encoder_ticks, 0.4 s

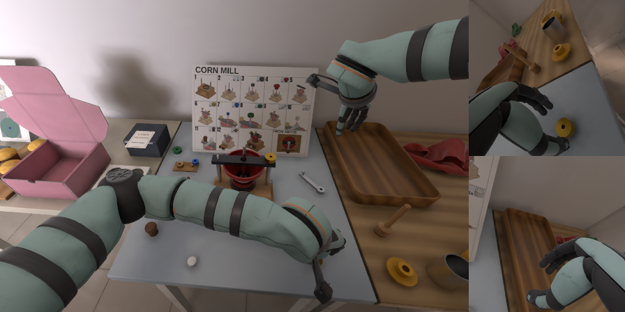R joints 135 57 -129 91 -113 87 -96, 601 -279 201, 0 0 -100, 54 -84 0, 34, tips 13 16 104, 20 63 105, 5 63 105. L joints 86 13 -75 104 70 -77 69, 353 -184 43, 0 0 -100, -42 91 0, 44, tips 13 -11 104, 20 -68 105, 6 -68 105. Torso joints 195. Base. Camera 181 -1 499, 73 1 -68, 1 -100 0
3584,2692,582,3078,757,3038,950,34,13,16,104,20,63,105,5,63,105,3030,2196,1192,3233,2845,1166,2834,44,13,-11,104,20,-68,105,6,-68,105,195,0,0,2048

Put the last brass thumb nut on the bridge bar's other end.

3584,2692,582,3078,757,3038,950,34,13,16,104,19,62,105,5,63,105,2994,2185,1168,3211,2798,1194,2817,44,13,-11,104,20,-67,105,6,-67,105,195,0,0,2048
